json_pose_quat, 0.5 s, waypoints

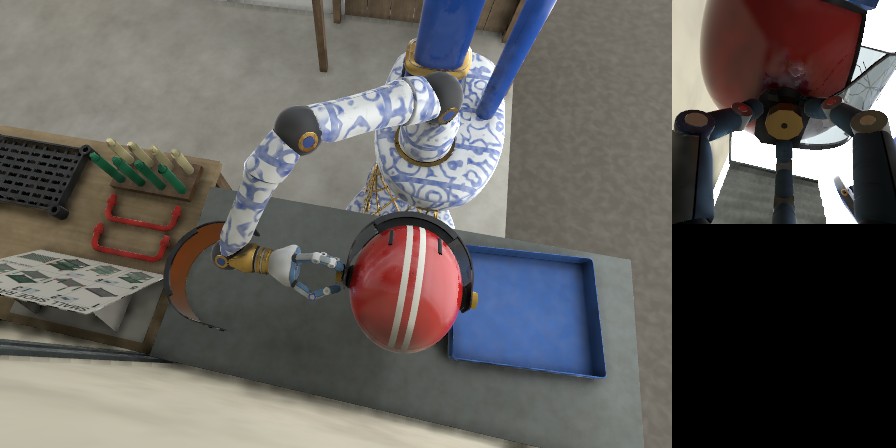R 474 -154 206, 0 100 1, -96 -1 30, 45, tips 0 -31 146, 27 15 146, -26 15 146. Base. Camera 664 -81 1012, -35 -11 -93, -20 98 -4
{"arm": {"position": [0.474, -0.154, 0.206], "rotation": [0.422, -0.417, 0.565, 0.573], "gripper": 0.045, "thumb": [0.000, -0.031, 0.146], "index": [0.027, 0.015, 0.146], "middle": [-0.026, 0.015, 0.146]}, "base": [0.000, 0.000, 0.000]}

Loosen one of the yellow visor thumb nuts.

{"arm": {"position": [0.474, -0.154, 0.205], "rotation": [0.459, -0.457, 0.535, 0.542], "gripper": 0.015, "thumb": [0.000, -0.012, 0.141], "index": [0.006, 0.003, 0.139], "middle": [-0.005, 0.003, 0.138]}}
